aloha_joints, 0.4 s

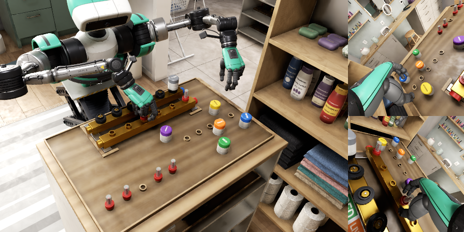R joints 130 42 -96 122 81 -66 54, 484 -15 945, 0 0 -100, 86 51 0, 41, tips 15 19 124, 24 74 125, 6 75 126, -10 41 61, -22 40 57. L joints 137 70 -97 98 97 -73 11, 575 307 1023, 0 -1 -100, -94 33 0, 47, tips 15 -16 124, 24 -78 125, 6 -78 125, -10 -40 66, -21 -39 59. Torso joints 130. Base. Camera 1216 -487 1707, -57 49 -66, 60 80 6
[2.385, 1.223, -1.688, 1.716, 1.701, -1.280, 0.186, 0.49, 0.015, -0.016, 0.124, 0.024, -0.078, 0.125, 0.006, -0.078, 0.125, -0.010, -0.040, 0.066, -0.021, -0.039, 0.059, 2.268, 0.742, -1.668, 2.124, 1.411, -1.152, 0.942, 0.42, 0.015, 0.019, 0.124, 0.024, 0.074, 0.125, 0.006, 0.075, 0.126, -0.010, 0.041, 0.061, -0.022, 0.040, 0.057, 0.130, 0.000, 0.000, 0.000]

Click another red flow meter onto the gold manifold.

[2.385, 1.222, -1.689, 1.716, 1.700, -1.279, 0.187, 0.50, 0.016, -0.015, 0.124, 0.024, -0.079, 0.125, 0.006, -0.078, 0.125, -0.010, -0.040, 0.066, -0.021, -0.039, 0.060, 2.309, 0.750, -1.600, 2.058, 1.517, -1.215, 0.857, 0.44, 0.015, 0.018, 0.124, 0.024, 0.075, 0.125, 0.006, 0.075, 0.126, -0.010, 0.041, 0.064, -0.021, 0.040, 0.058, 0.130, 0.000, 0.000, 0.000]
